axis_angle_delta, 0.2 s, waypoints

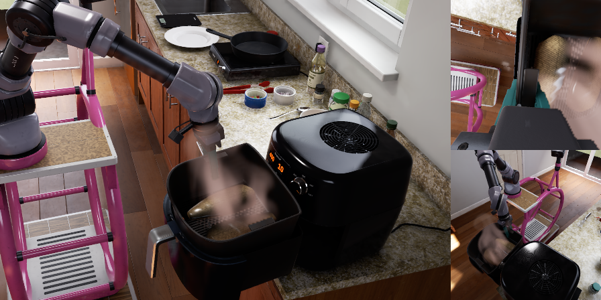R 650 375 227, 0 17 -99, 100 9 2, 22. Camera 1650 -31 1041, -75 33 -57, 36 93 6

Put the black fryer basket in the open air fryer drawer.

position: -0.7 -0.2 -1.2; rotation: -0.60 0.80 0.10 4.7; gripper: 0.0
